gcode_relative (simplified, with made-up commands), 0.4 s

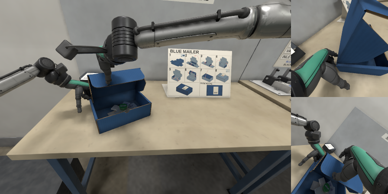R 636 59 222, 43 14 -89, 83 33 45, 37, tips 15 11 124, 15 83 125, 6 43 74, -9 40 65, -21 39 59. L 687 148 52, -32 -26 -91, -74 67 7, 72, tips 15 12 123, 15 -106 124, 7 -43 75, -10 -40 66, -22 -39 60. Base. Camera 223 -16 378, 83 -16 -53, -16 -99 5

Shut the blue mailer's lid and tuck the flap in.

T1 G91 G1 X-14.8 Y-4.4 Z-39.2 A2.4 B-5.9 C0.0 S38.1
T2 G91 G1 X0.0 Y0.0 Z0.0 A0.0 B0.0 C0.0 S71.6
